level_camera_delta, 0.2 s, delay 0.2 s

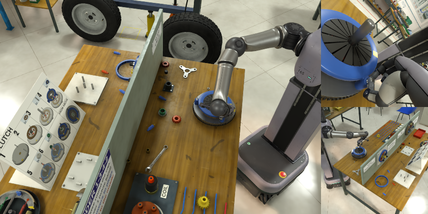R 307 1166 884, 4 100 4, 69 -6 72, 3, tips 14 27 90, 15 47 92, 6 38 53, -9 37 46. Base. Camera 1244, 0 78 63, 100 0 0

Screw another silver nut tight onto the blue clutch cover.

R497500497500620501497t501507497i501494496m500500501r500500500 B500500500
